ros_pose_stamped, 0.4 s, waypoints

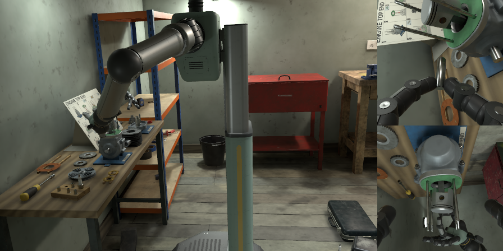R 488 -129 228, 0 71 -70, -100 0 0, 100, tips 0 -60 145, 23 102 129, 0 58 147, -23 103 129. L 495 135 196, 47 -78 -42, -44 21 -88, 6, tips 0 13 145, 23 -78 145, 0 -11 146, -23 -80 144. Base. Camera -113 1534 596, 14 -95 -27, -99 -13 -5
right_pose: {position: {x: 0.4883, y: -0.1288, z: 0.2279}, orientation: {x: -0.651, y: 0.654, z: 0.273, w: 0.272}}
right_gripper: {position: 0.1000}
right_thumb: {thumb_x: 0.0000, thumb_y: -0.0598, thumb_z: 0.1453}
right_index: {index_x: 0.0230, index_y: 0.1025, index_z: 0.1293}
right_middle: {middle_x: 0.0000, middle_y: 0.0578, middle_z: 0.1469}
right_ring: {ring_x: -0.0230, ring_y: 0.1029, ring_z: 0.1287}
left_pose: {position: {x: 0.4951, y: 0.1348, z: 0.1958}, orientation: {x: -0.332, y: 0.775, z: -0.533, w: 0.074}}
left_gripper: {position: 0.0059}
left_thumb: {thumb_x: 0.0000, thumb_y: 0.0128, thumb_z: 0.1446}
left_index: {index_x: 0.0230, index_y: -0.0782, index_z: 0.1449}
left_middle: {middle_x: 0.0000, middle_y: -0.0108, middle_z: 0.1465}
left_ring: {ring_x: -0.0230, ring_y: -0.0802, ring_z: 0.1444}
base: {forward: 0.0000, left: 0.0000, turn_left: 0.000}

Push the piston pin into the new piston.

right_pose: {position: {x: 0.4884, y: -0.1291, z: 0.2278}, orientation: {x: -0.650, y: 0.655, z: 0.272, w: 0.274}}
right_gripper: {position: 0.1001}
right_thumb: {thumb_x: 0.0000, thumb_y: -0.0594, thumb_z: 0.1454}
right_middle: {middle_x: 0.0000, middle_y: 0.0583, middle_z: 0.1469}
right_ring: {ring_x: -0.0230, ring_y: 0.1025, ring_z: 0.1282}
left_pose: {position: {x: 0.4853, y: 0.0978, z: 0.2136}, orientation: {x: -0.345, y: 0.713, z: -0.611, w: 0.009}}
left_gripper: {position: 0.0000}
left_thumb: {thumb_x: 0.0000, thumb_y: 0.0054, thumb_z: 0.1414}
left_index: {index_x: 0.0230, index_y: -0.0786, index_z: 0.1449}
left_middle: {middle_x: 0.0000, middle_y: 0.0016, middle_z: 0.1403}
base: {forward: 0.0001, left: 0.0001, turn_left: 0.000}
